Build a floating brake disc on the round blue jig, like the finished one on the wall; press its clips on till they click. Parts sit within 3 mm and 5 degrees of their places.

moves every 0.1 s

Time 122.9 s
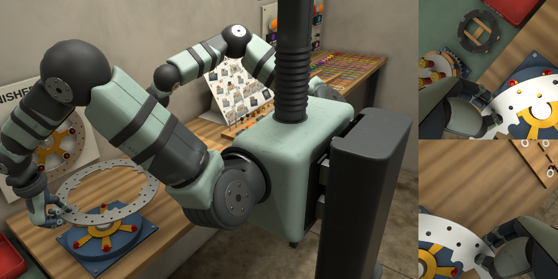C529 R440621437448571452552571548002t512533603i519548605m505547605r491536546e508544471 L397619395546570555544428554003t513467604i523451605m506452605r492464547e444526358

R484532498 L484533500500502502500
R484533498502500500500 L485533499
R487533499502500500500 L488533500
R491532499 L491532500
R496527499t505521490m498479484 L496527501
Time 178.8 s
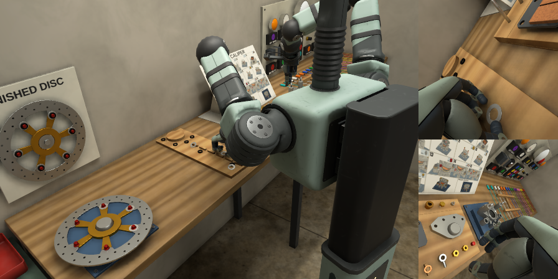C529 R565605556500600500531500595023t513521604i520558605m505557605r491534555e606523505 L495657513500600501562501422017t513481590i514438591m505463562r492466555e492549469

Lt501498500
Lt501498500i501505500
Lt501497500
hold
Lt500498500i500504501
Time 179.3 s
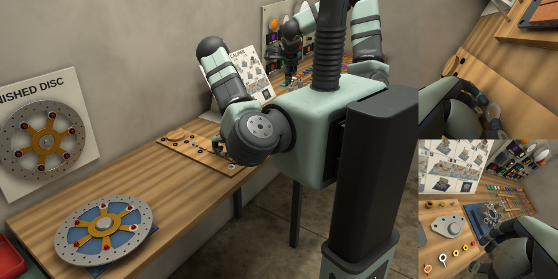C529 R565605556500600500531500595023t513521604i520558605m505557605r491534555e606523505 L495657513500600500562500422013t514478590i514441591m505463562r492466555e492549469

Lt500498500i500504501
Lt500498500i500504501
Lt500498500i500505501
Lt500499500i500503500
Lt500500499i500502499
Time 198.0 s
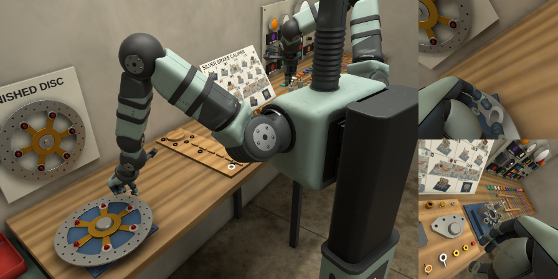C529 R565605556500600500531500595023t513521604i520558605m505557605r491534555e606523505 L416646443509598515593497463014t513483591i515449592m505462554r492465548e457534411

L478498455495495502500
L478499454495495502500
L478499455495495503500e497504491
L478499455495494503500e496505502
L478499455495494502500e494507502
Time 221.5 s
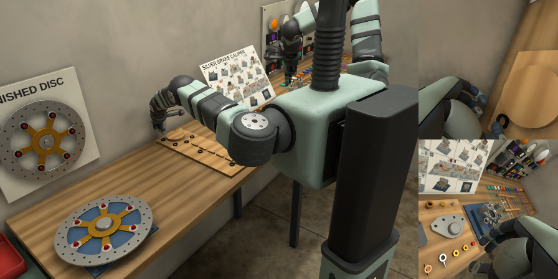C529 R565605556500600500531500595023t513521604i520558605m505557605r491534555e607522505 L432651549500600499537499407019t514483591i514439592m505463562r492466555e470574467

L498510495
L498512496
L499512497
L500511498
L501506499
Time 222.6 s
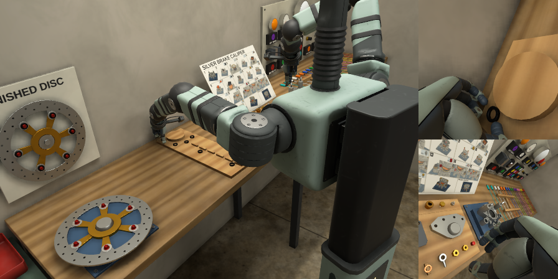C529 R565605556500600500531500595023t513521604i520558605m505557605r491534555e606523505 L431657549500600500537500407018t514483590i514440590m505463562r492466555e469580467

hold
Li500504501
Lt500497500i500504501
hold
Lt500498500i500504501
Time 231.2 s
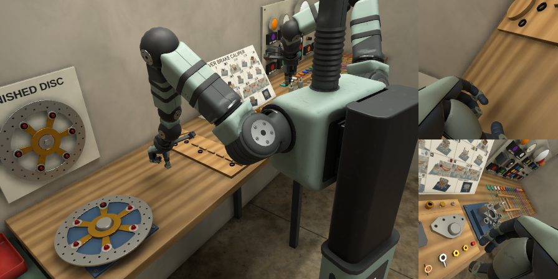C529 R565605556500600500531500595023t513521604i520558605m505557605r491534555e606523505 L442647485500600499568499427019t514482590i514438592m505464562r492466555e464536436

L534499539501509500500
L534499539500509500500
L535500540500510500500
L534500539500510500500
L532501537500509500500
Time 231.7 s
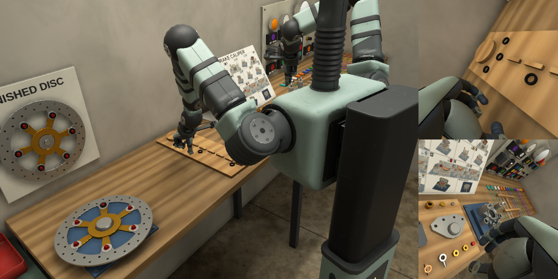C529 R565605556500600500531500595023t513521604i520558605m505557605r491534555e606523505 L462647507500600499554499416019t514482590i514438592m505464562r492466555e475538451

L528502533501508500500
L521506523501506500500
L513509514500504500500
L506506506
L501501500501501500500
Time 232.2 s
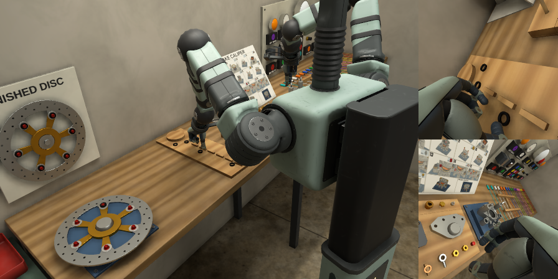C529 R565605556500600500531500595023t513521604i520558605m505557605r491534555e606523505 L473650519500600499545499411019t514482590i514438592m505464562r492466555e481542459

hold
hold
hold
hold
L499500499
L498500498
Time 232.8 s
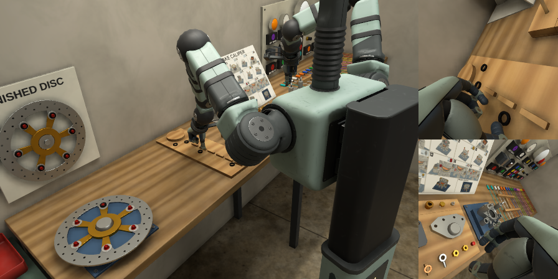C529 R565605556500600500531500595023t513521604i520558605m505557605r491534555e606523505 L472650519500600500545500411019t514482590i514438592m505464562r492466555e481542459

hold
hold
hold
L501504499
L502510499
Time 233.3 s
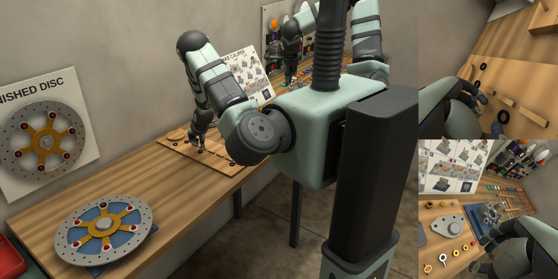C529 R565605556500600500531500595023t513521604i520558605m505557605r491534555e606523505 L472652518500600500545500411019t514482590i514438592m505464562r492466555e480543459

L502513499
L501513499
L500511499
L500508499
L500504499
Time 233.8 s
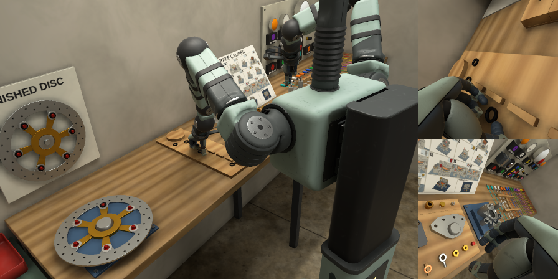C529 R565605556500600500531500595023t513521604i520558605m505557605r491534555e606523505 L472657519500600500545501411018t514482590i514439591m505464562r492466555e480548462

hold
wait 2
Lt500497500i500503501
Lt500495500i500504501
hold
Li501504500
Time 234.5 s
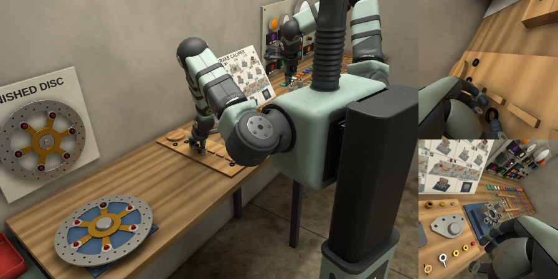C529 R565605556500600500531500595023t513521604i520558605m505557605r491534555e606523505 L472657519499600501545501411014t514479590i514441591m505464562r492466555e480548462

Lt501498500i501504500
Li501504500
Lt500498500i500504501
Lt500498500i500504501
Lt500497500i500504501
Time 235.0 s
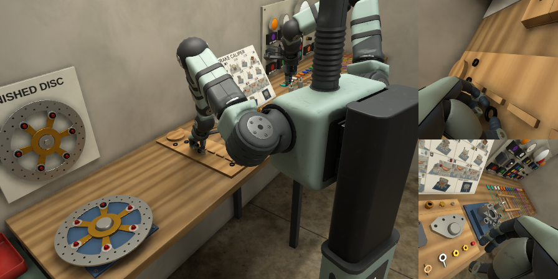C529 R565605556500600500531500595023t513521604i520558605m505557605r491534555e606523505 L472657519499600501545501411009t514476590i514444591m505464562r492466555e480548463

Li500505500
Lt500497500
Lt500500499i500502499
Lt501497498i501505498m500500498r500500498
Lt501493496i502508496m500500497
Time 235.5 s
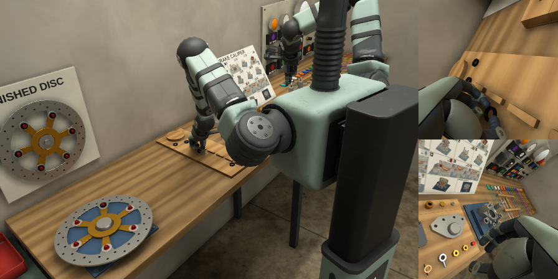C529 R565605556500600500531500595023t513521604i520558605m505557605r491534555e606523505 L472657519500600501545501411007t514475590i515446591m506464562r492466555e480548463

L501500497t501492497r500500497
L501496497t501491497i502509497m500500497
L501489498i501509497m500500497r500500498
L500482499t501491496r500500498
L496478492500498500500m500500497r500500498
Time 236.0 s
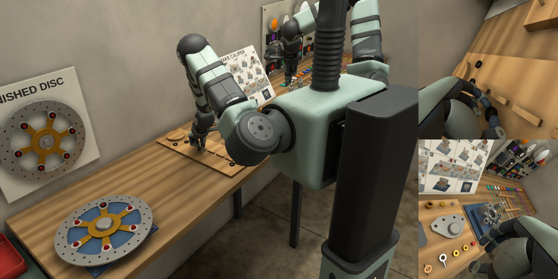C529 R565605556500600500531500595023t513521604i520558605m505557605r491534555e606523505 L472653518500600500545500411007t515475590i515447591m506464557r492466552e480545461

L489478480500495500500
L482483468500492500500i501509496m500500497r500500498
L478492460500491500500
L475498456500490500500
L475499455500490500500m500499499r500499498e480495475
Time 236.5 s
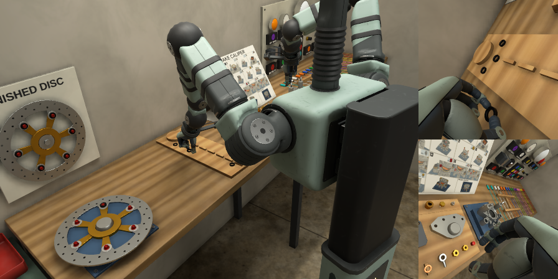C529 R565605556500600500531500595023t513521604i520558605m505557605r491534555e606523505 L464646504500600500556500417007t515475590i515447591m506464554r492466549e475536449

L475499455500490500500
L475499455500490500500
L476499455499490500500
L476500455499490500500r500499499
L476499455500490500500
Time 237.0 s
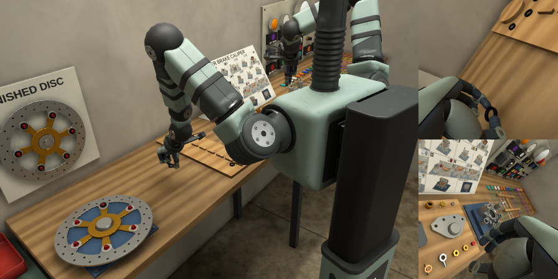C529 R565605556500600500531500595023t513521604i520558605m505557605r491534555e606523505 L449646480500600500571500429007t515475590i515447592m506463553r492465547e464534433

L476499455500490500500
L476499456500490500500
L476499456500490501500
L476499456500490501500
L476499456499490500500
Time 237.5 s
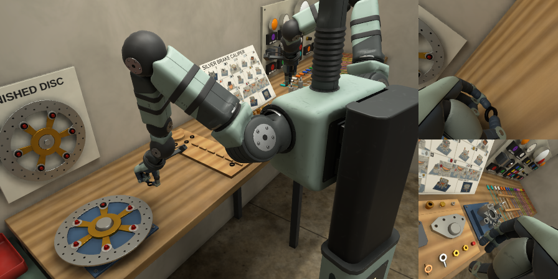C529 R565605556500600500531500595023t513521604i520558605m505557605r491534555e606523505 L433646453500600500584500446007t515475590i515447592m506463553r492464547e457534412

L477500458499491500500
L479501461500492500500e500500479
L483502468500493500500e501498495
L488503477500495501500e500499507
L493504487500497501500e499501509
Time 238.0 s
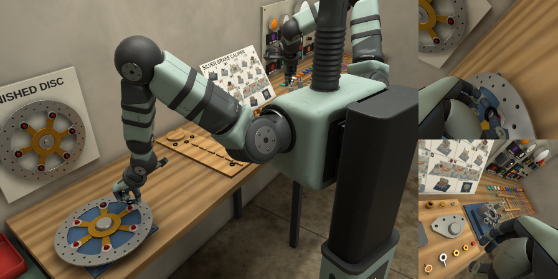C529 R565605556500600500531500595023t513521604i520558605m505557605r491534555e606523505 L421648434500600500591500458007t515475590i515447592m506463553r492464547e457534403

L497501495e499501505
Le499500502
L502499499
hold
L502501501
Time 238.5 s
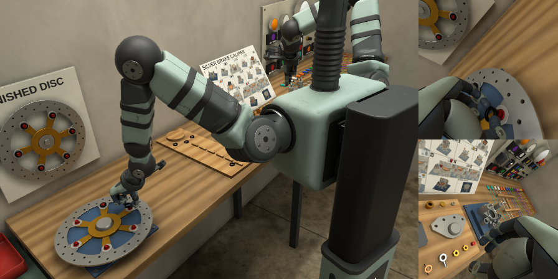C529 R565605556500600500531500595023t513521604i520558605m505557605r491534555e606523505 L420648433500600500591500459007t515475590i515447592m506463553r492464547e457534404

L504503503
L504504503
L502505501
L501505499
hold
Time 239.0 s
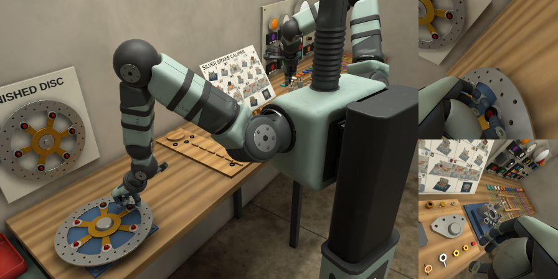C529 R565605556500600500531500595023t513521604i520558605m505557605r491534555e606523505 L421651434500600500591500459007t515475590i515447592m506463553r492464547e455536405

hold
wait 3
L503500500
hold
hold
Lt500493497i501507497
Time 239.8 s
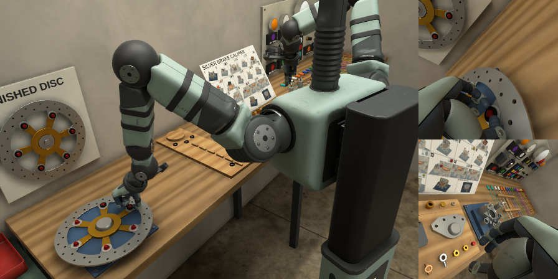C529 R565605556500600500531500595023t513521604i520558605m505557605r491534555e606523505 L421651434500600500591500459007t515475590i515447592m506463553r492464547e455536405

Lt500498499i500503499
Lt500501500i500499500
hold
L502499499t500502500i500499500
Lt500502500i500499500
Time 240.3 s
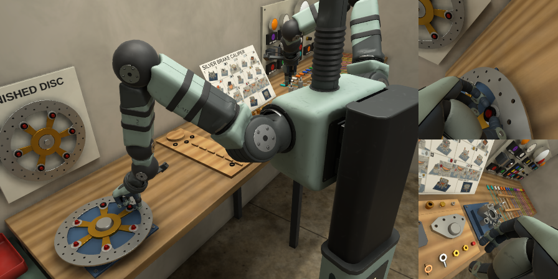C529 R565605556500600500531500595023t513521604i520558605m505557605r491534555e606523505 L422651434500600500591500459009t514476590i515445592m506463553r492464547e455536405

Lt500504500i500497500
Lt499507501i499493500m500501503r500501503
L501499500t500505500i499493499m500500505r500501504
Li499496500m500500505r500501504
L501498500t500501500m500500505r500501505
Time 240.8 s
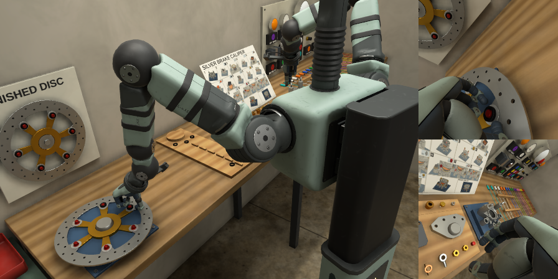C529 R565605556500600500531500595023t513521604i520558605m505557605r491534555e606523505 L422651434500600500591500459019t514482590i514438591m506463558r492465551e455536405

L502492503i500501500m500500504r500501505
L503486508500502500500m500500503
L507487521500506500500m500500502
L512493533500510500500
L514498542500512500500
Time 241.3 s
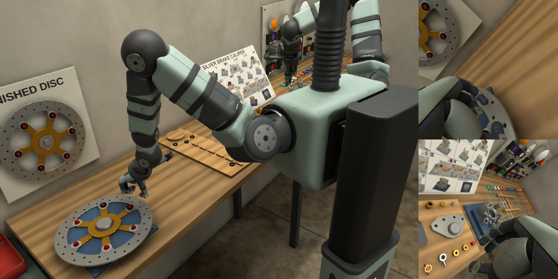C529 R565605556500600500531500595023t513521604i520558605m505557605r491534555e606523505 L426646445500600500586500449019t514482591i514439591m506463562r492466555e458532410

L515499546500513500500
L515500547500513500500
L516499547500513500500
L516499547500513500500
L516499546500514500500
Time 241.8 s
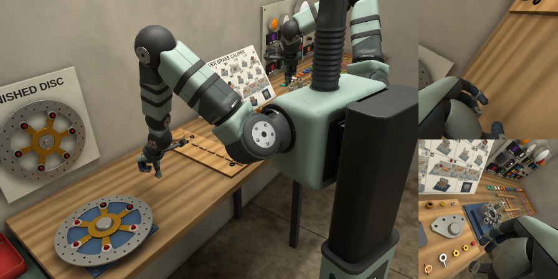C529 R565605556500600500531500595023t513521604i520558605m505557605r491534555e606523505 L435646472500600499571500429019t514482591i514439591m506463562r492466555e462533427

L515500547501514500500
L514500547501513500500
L515500546500513500500
L515499546500513500500
L515499547501513499500
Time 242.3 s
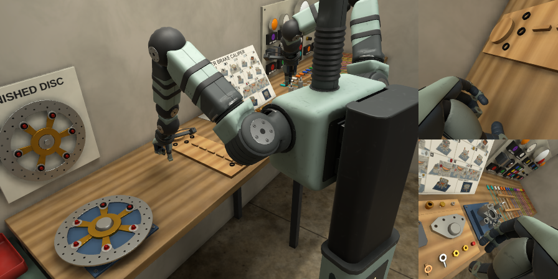C529 R565605556500600500531500595023t513521604i520558605m505557605r491534555e606523505 L444646498500600499550500414019t514482591i514439591m506463562r492466555e466537441

L516500547501513499500
L515500547500513500500
L515499547500513500500
L515499546501513500500
L514500545501513500500
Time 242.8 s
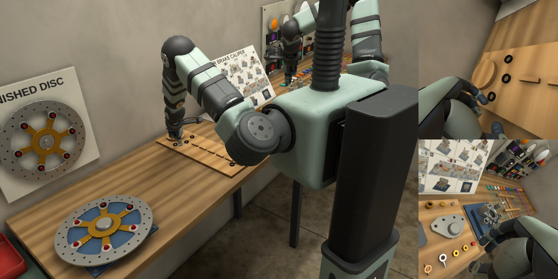C529 R565605556500600500531500595023t513521604i520558605m505557605r491534555e606523505 L453646525500600500527500404019t514482591i514439591m506463562r492466555e471544454

L513501542500512500500
L513503537501511500500
L509507526501508500500
L505509516501505500500
L502505507
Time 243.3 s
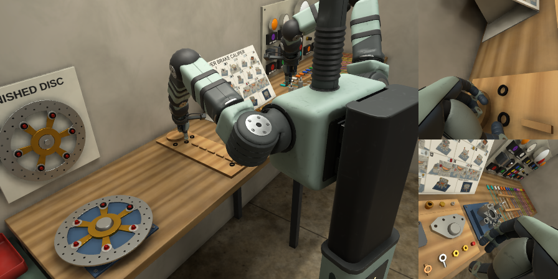C529 R565605556500600500531500595023t513521604i520558605m505557605r491534555e606522505 L458650540500600500512500401019t514482591i514439591m506463562r492466555e474555463

L501501500
hold
L500499498500500500500
hold
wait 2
L500499499
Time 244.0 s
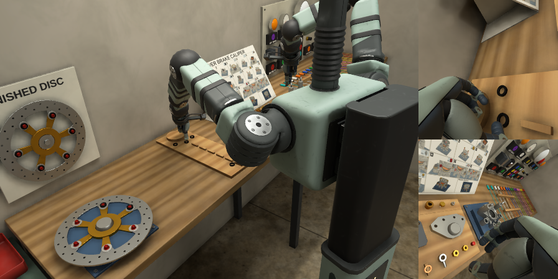C529 R565605556500600500531500595023t513521604i520558605m505557605r491534555e606522505 L458650540500600500512500401019t514482591i514439591m506463562r492466555e474556463

L499502499
L498507498
L497511498
L498512499
L499511499
